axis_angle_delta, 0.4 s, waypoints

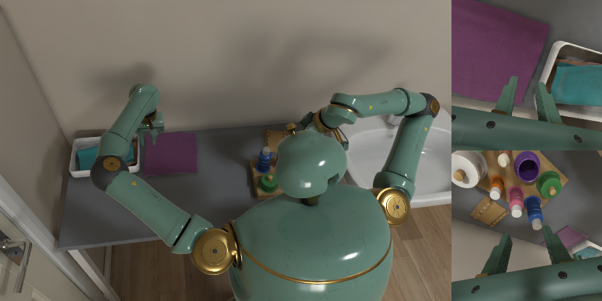R 409 -99 221, 32 26 -91, -64 77 0, 48. L 626 343 84, 0 7 -100, 8 99 7, 29. Base. Camera -149 337 996, 58 -21 -79, -27 -96 6

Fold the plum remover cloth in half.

right position: 0.0 0.0 0.0
left position: -1.7 -11.0 -1.7; rotation: 0.30 -0.09 -0.95 4.0; gripper: 3.4
base: 0.0 0.0 0.0
